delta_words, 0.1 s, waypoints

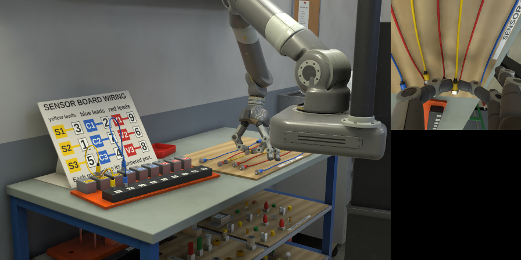R 204 449 1799, -12 97 -23, 84 -3 -54, 7, tips 0 -18 158, 30 96 176, 0 13 160, -30 95 176. Base. Camera 506, 0 20 98, 100 -1 0

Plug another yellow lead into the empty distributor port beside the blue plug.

R left 3 up 12 near 11 tipaway 0 close 7t500505498i500499500m500494496r500500500 B500500500
